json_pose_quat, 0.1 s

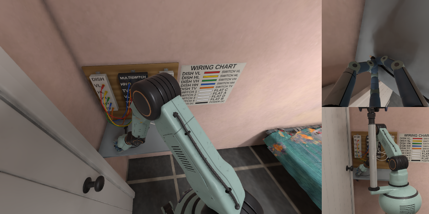R 477 293 868, 41 57 -72, -46 -55 -70, 0, tips 0 -2 143, 9 2 146, -9 3 146. Base. Head -25 43. Camera 47 176 1544, 66 -31 -69, -42 -91 0
{"arm": {"position": [0.477, 0.293, 0.868], "rotation": [0.362, -0.874, 0.305, -0.106], "gripper": 0.000, "thumb": [0.000, -0.002, 0.143], "index": [0.009, 0.002, 0.146], "middle": [-0.009, 0.003, 0.146]}, "base": [0.000, 0.000, 0.000], "head": [-0.434, 0.759]}

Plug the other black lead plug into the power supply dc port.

{"arm": {"position": [0.439, 0.272, 0.881], "rotation": [0.379, -0.855, 0.346, -0.068], "gripper": 0.038, "thumb": [0.000, 0.020, 0.126], "index": [-0.026, -0.015, 0.113], "middle": [0.026, -0.016, 0.112]}}
